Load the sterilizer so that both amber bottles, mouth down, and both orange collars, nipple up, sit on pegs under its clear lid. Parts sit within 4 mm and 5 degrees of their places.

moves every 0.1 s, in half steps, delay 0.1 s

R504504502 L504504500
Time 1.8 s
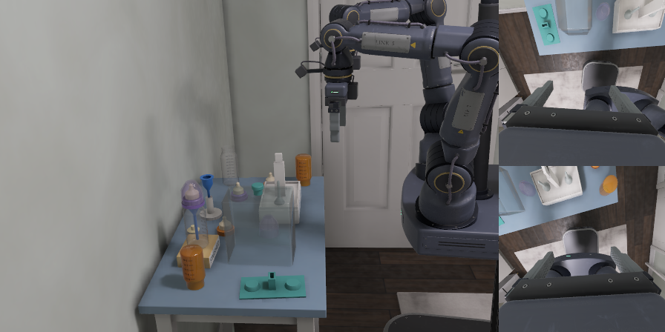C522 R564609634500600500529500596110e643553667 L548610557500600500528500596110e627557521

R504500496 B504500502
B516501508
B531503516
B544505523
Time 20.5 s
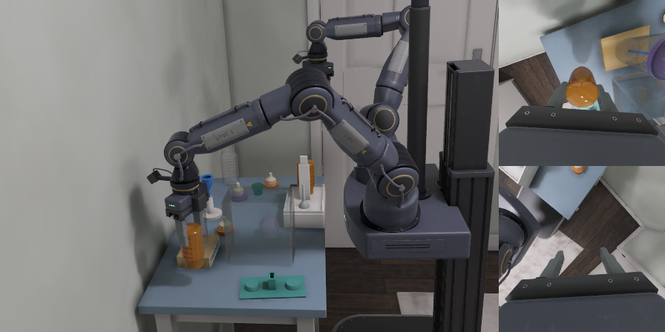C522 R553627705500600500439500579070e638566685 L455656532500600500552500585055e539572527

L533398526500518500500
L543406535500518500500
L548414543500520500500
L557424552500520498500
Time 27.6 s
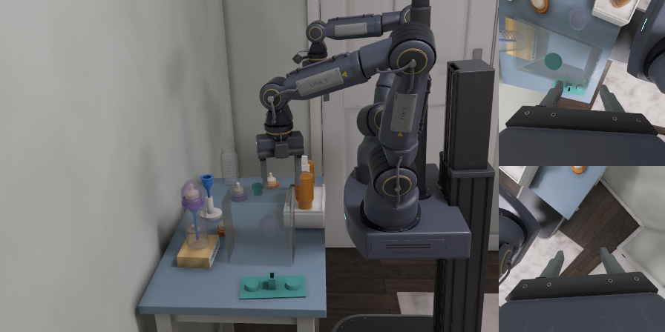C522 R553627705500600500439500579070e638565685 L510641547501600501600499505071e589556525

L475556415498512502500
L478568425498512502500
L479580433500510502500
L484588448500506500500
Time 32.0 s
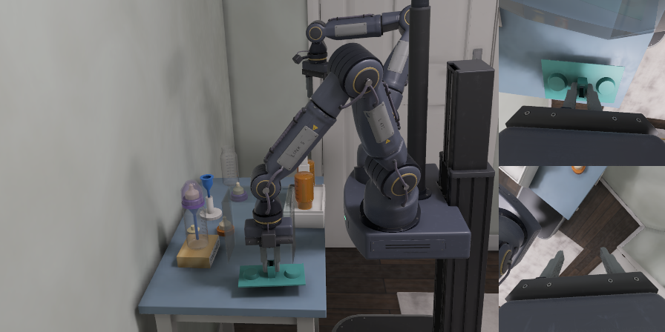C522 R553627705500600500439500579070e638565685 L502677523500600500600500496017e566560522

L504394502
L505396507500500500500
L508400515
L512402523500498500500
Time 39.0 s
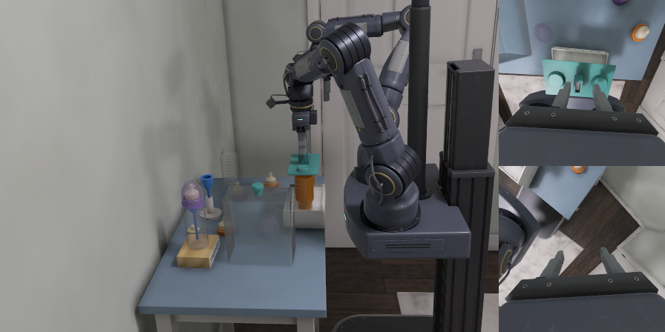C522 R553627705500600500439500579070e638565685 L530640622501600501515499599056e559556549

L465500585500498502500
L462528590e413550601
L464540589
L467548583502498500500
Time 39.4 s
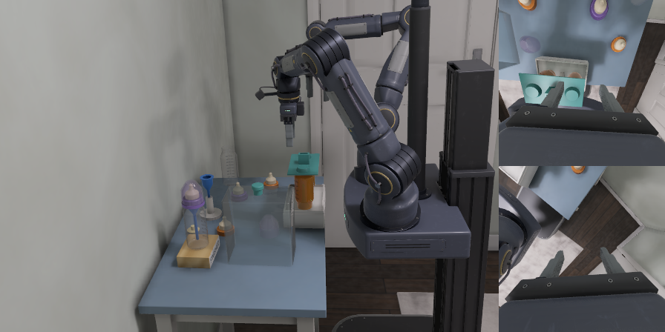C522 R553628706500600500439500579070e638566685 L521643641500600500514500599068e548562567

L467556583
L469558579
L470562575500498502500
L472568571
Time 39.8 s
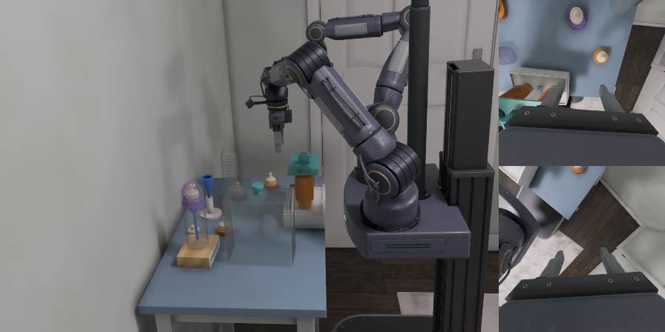C522 R553628706500600500439500579070e638566685 L513656659501600500513500599068e540573585

L473572563
L478572552502498500500
L484570538
L493558523
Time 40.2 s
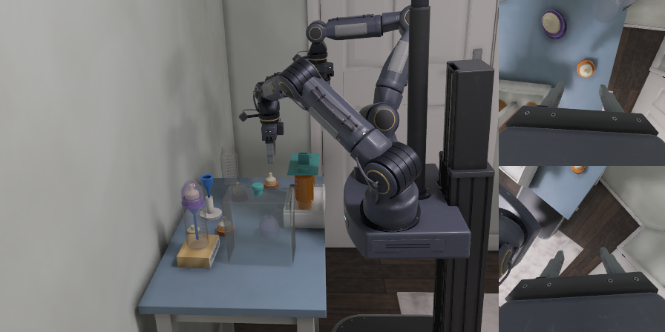C522 R553628706500600500439500579070e638566685 L508671671501600499512500599068e536586599

L499544512
L502530502
L502518498
hold
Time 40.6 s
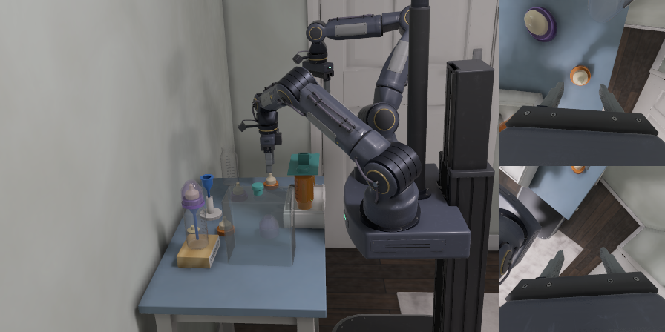C522 R553628706500600500439500579070e638566685 L507678673501600500512500599068e535590602

hold
L504500496
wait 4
L502502496
hold
hold
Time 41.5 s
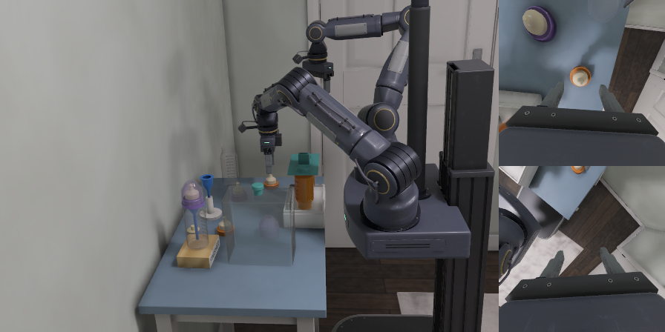C522 R553628706500600500439500579070e638566685 L507679673501600500512500599068e535590602

L504500496
hold
L504504496
L505512494
L505526492
L503540494500500502500
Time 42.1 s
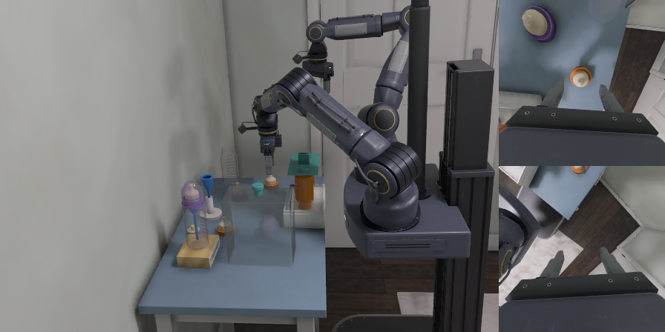C522 R553628706500600500439500579070e638566685 L507680672501600500512500599068e535590602

L502550496
L504552496e466566514
L504546496e469562511
L504530496
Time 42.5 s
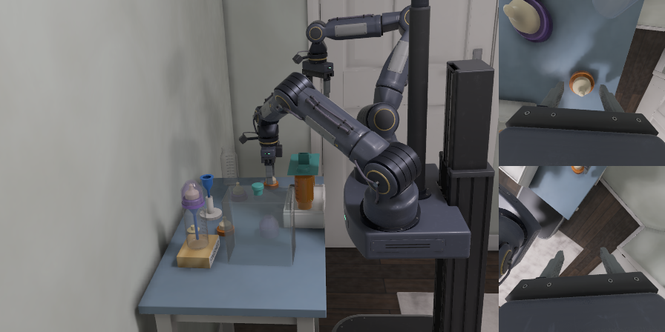C522 R553628706500600500439500579070e638566685 L507691672500600500512500599068e532595604

L504516498
L504508498
hold
hold
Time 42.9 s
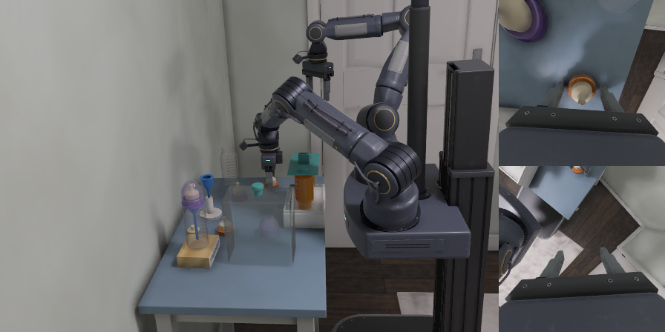C522 R553628706500600500439500579070e638566685 L507694672500600500512500599068e532597604

hold
L504498496500500500460
L504500496500500500460
L504500498500500500460
hold
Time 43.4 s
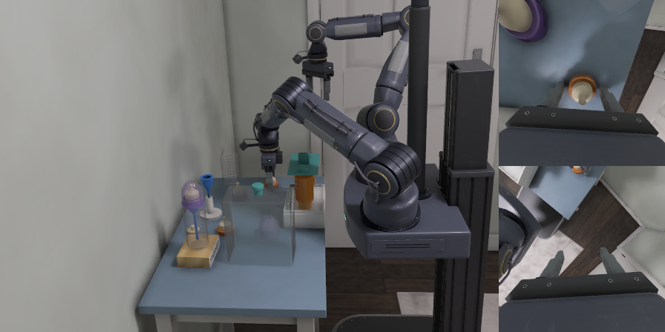C522 R553628706500600500439500579070e638566685 L507694672500600500512500599057e532597604

L504500498500500500460
L504500496502500500490
L504500496502500502490
L504500496500500502490
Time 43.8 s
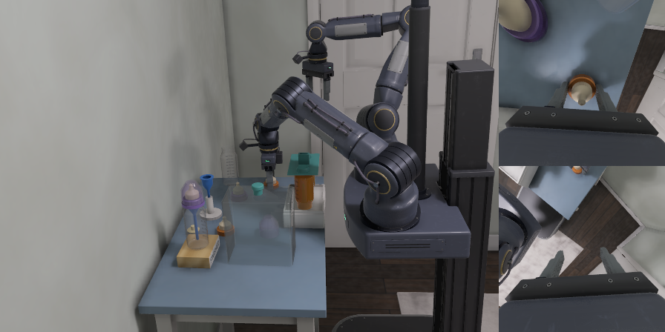C522 R553628706500600500439500579070e638566685 L507694672500600500512500599052e532596604

hold
hold
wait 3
L504488498
L504470498500498500500
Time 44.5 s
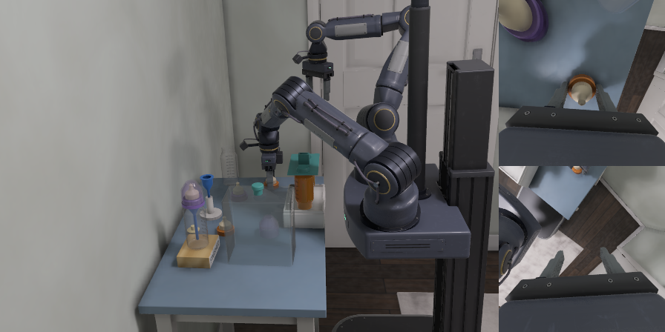C522 R553628706500600500439500579070e638566685 L507694672500600500512500599052e533596604

L507442495500490500500
L509418491500480500500
L512402485500472500500
L516396478500466500500
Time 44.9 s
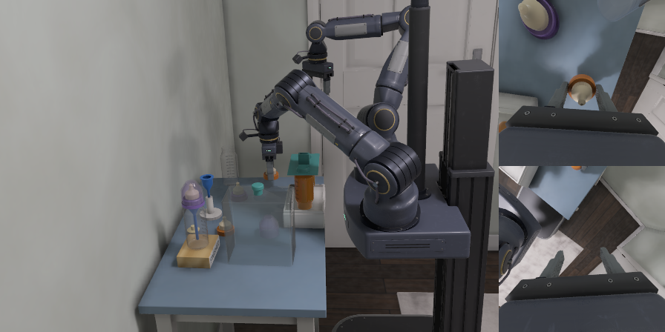C522 R553628706500600500439500579070e638566685 L508679671500600500501500600052e536586600

L524402466500464500500
L529406457500464500500
L536416444498464500500e501470456
L546426433498464500500
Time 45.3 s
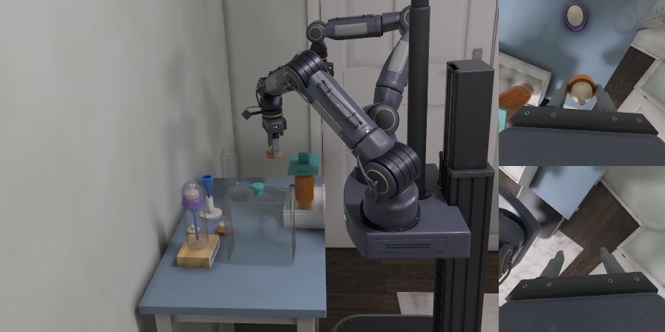C522 R553628706500600500439500579070e638566685 L512658663500600501474499597052e543572588

L551444423500464500500
L555458417500464500500
L558468414498464500500
L555478417498466500500
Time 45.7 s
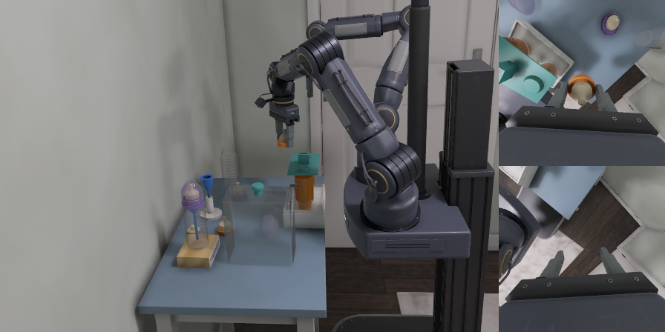C522 R553628705500600500439500579070e638565685 L523646646499600501449499586052e554560571

L548486429500472500500
L540494442500478500500
L531502459498486498500
L521508474498492498500
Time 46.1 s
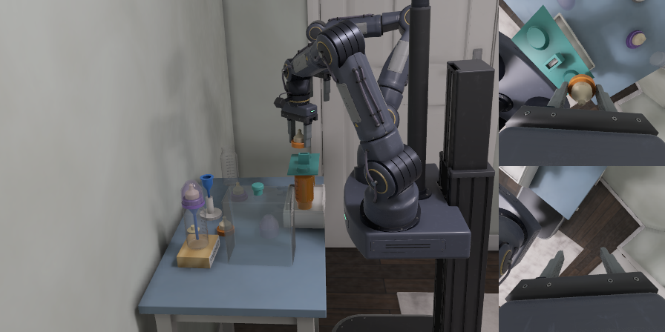C522 R553627705500600500439500579070e638565685 L532643632499600500433499574052e561555560

L511510487
L507510495
hold
hold
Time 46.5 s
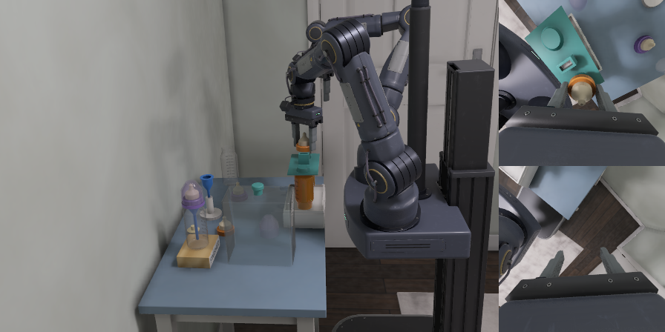C522 R553628706500600500439500579070e638565685 L533645629500600500431500572052e562555559

hold
hold
hold
L506502501
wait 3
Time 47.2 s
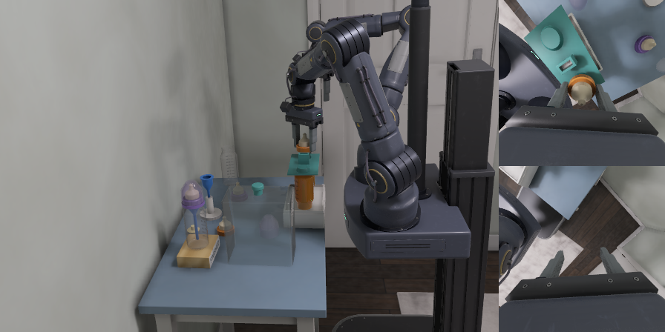C522 R553628706500600500439500579070e638565685 L534645630500600500431500572052e562555559

L502508498
L502516498
L502522500
L504522500
L504520498
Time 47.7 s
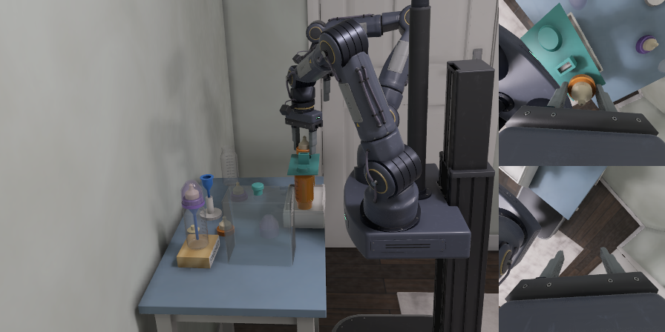C522 R553628706500600500439500579070e638565685 L533649630500600500431500572052e560556561

L504516498502500502500
hold
hold
hold
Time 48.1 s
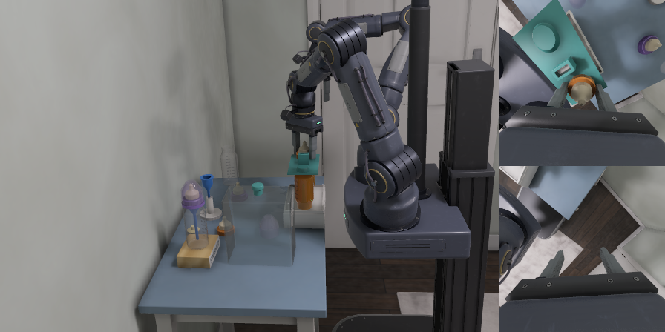C522 R553628705500600500439500579070e638565685 L533651630499600500431499572052e560556561

L504500500500500500516
hold
hold
hold
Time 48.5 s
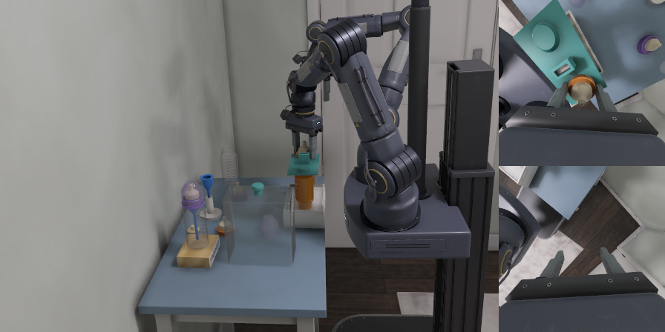C522 R553628706500600500439500579070e638565685 L533651630499600500431499572066e560556561

hold
hold
L504490498
L504472498
L498448496500502500500
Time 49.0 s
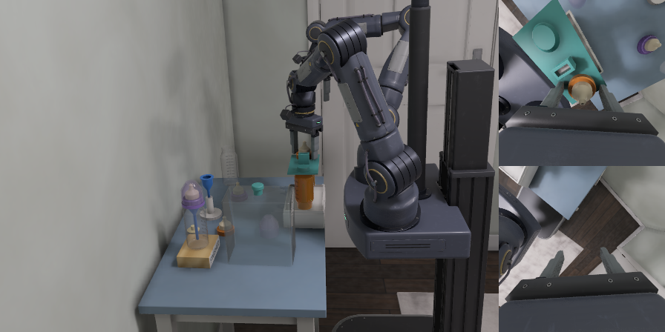C522 R553628706500600500439500579070e638565685 L533649630499600500431499572068e561555560

L487434491
L458450475500504500500
L430478460500506500500
L415510453500506500500
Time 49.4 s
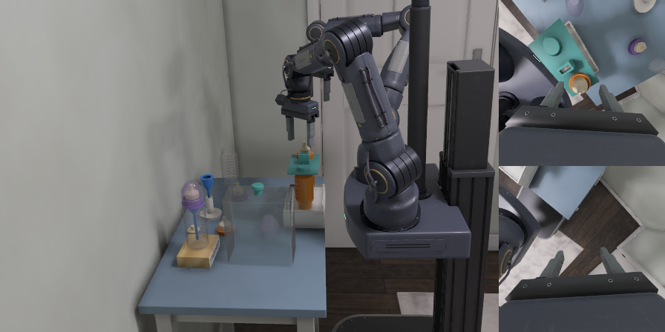C522 R553628706500600500439500579070e638565685 L526638626500600500433499574068e561555555

L417532451500506500500
L420546455500506500500
L422554457500506500500e417538519
L424560458500506502500e413544521
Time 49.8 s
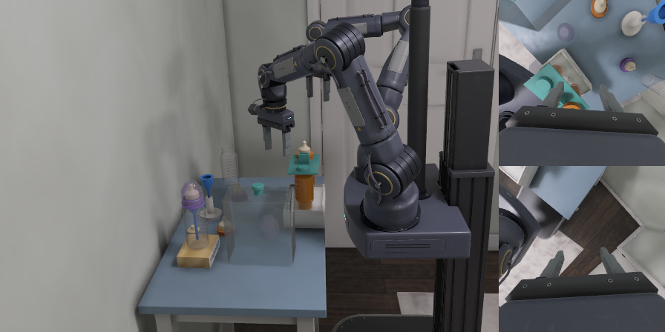C522 R553627705500600500439500579070e638565685 L507645616500600500437500577068e554558553

L430562458500506502500
L430564460500506500500
L430564460500506500500
L430566460500506502500
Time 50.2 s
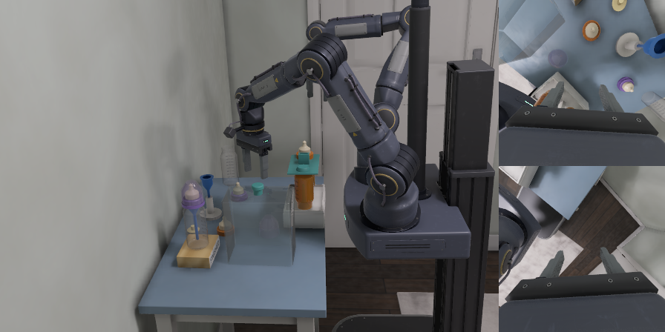C522 R553627705500600500439500579070e638566685 L491659608501600500440500580068e543564554

L434564463500506502500
L441560465500504502500
L451550473500504502500
L460540478500504500500
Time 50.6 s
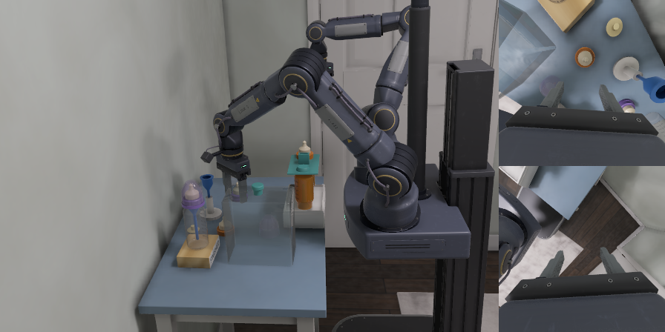C522 R553627705500600500439500579070e638566685 L476672600500600500443500582068e533571554

L472530483
L483518488
L491512493
hold
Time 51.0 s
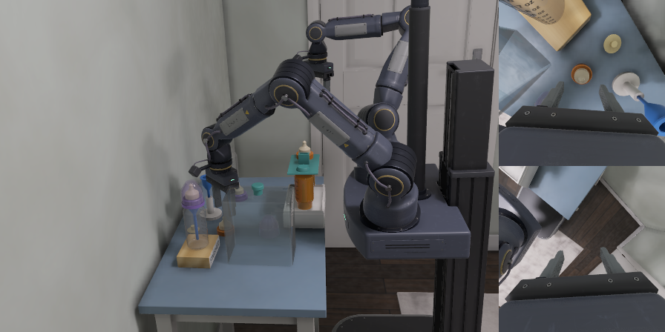C522 R553628705500600500439500579070e638566685 L470678597501600500445500583068e529575554

L502502498
hold
L504500498
hold
L504508498
L504518496500502502500
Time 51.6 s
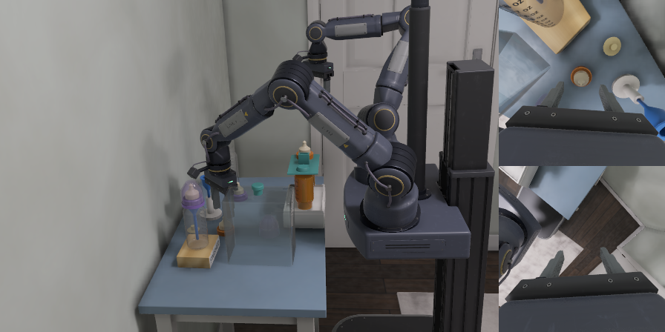C522 R553627705500600500439500579070e638566685 L470679596500600500445500583068e529575555

L506534497
L506546499
L504552498
L502550498
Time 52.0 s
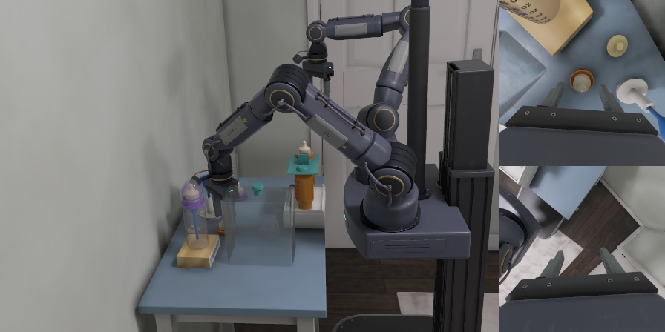C522 R553628705500600500439500579070e638566685 L470688596500600500445500584068e525579556

L502536498
L504522498
L504510498
hold
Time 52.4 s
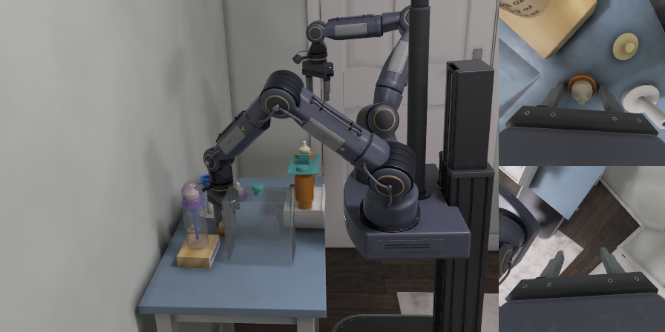C522 R553627705500600500439500579070e638566685 L470694596500600500445500584068e523581558

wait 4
L502500498
hold
hold
hold
L502502498500500500460
L502502498500500500460
L502500498500500500460
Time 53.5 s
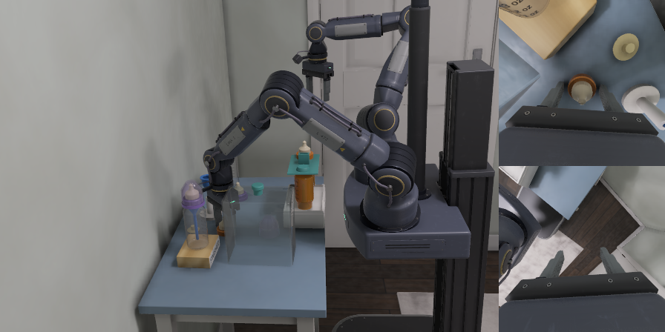C522 R553628705500600500439500579070e638566685 L470694596500600500445500584068e523582558

hold
L504500498500500502460
L504500498500500502490
L504500500500500500490
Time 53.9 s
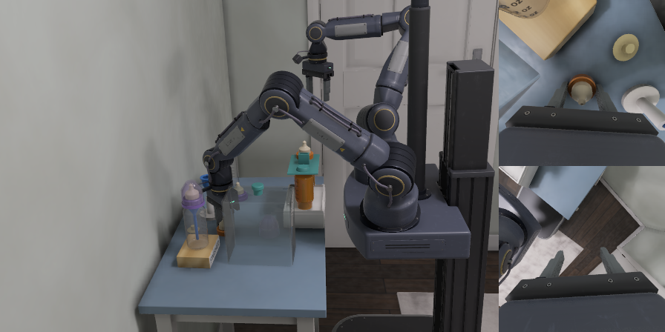C522 R553628705500600500439500579070e638566685 L470694596500600500445500584052e523581557

L502500500500500500490
L502502498
hold
hold
hold
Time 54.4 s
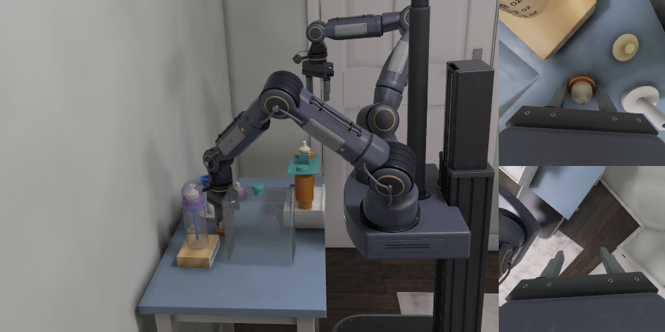C522 R553628705500600500439500579070e638566685 L470694596500600500445500584052e523582558

hold
L504488498
L504474498
L504448498500498500500e484518498
L504426498500494500500e492510495
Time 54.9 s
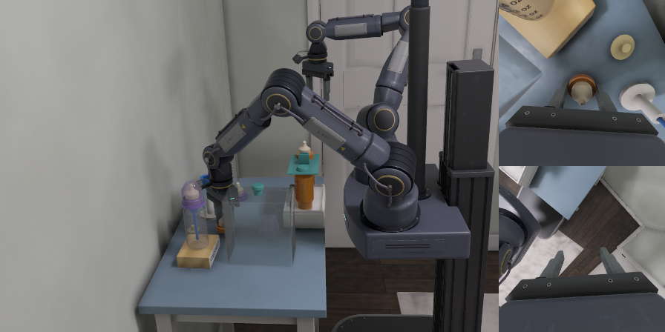C522 R553628705500600500439500579070e638566685 L470688596500600500445500583052e525579556

L502410498500490500500e498504500
L506402501500490500500e500500504
L520404502500490500500e501496506
L536416502500488500500e505494507
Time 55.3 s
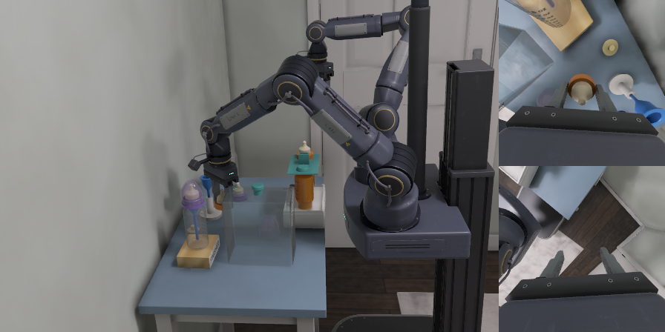C522 R553627705500600500439500579070e638566685 L471667596500600501439499579052e534570552

L560430506500488500500e512492505
L579442511498488500500
L591450512498488500500
L591456512500490500500
